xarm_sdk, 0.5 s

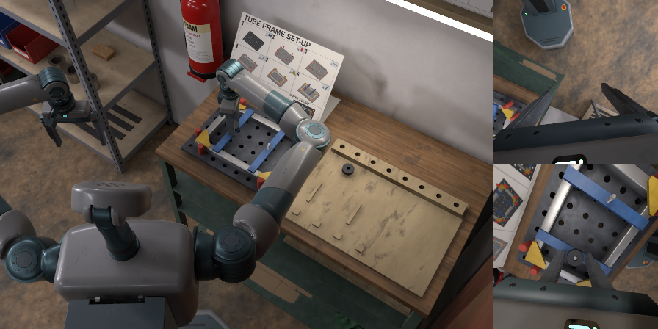R 687 -231 93, 0 0 -100, -97 24 0, 51. L 524 237 237, 0 0 -100, 0 100 0, 128. Base. Camera -451 -288 1510, 57 1 -82, -2 -100 -2
right.set_servo_cartesian([686.9, -231.2, 93.2, -179.9, 0.0, -104.2])
right.set_gripper_position(339)
left.set_servo_cartesian([524.2, 237.1, 237.4, -180.0, -0.1, -180.0])
left.set_gripper_position(850)
base.move(0.0, 0.0, 0.0)

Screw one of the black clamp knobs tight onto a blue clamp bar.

right.set_servo_cartesian([687.2, -231.1, 92.8, -180.1, 0.0, -63.3])
left.set_servo_cartesian([524.3, 237.3, 237.3, -180.0, -0.1, -180.0])
base.move(0.1, 0.0, 0.0)
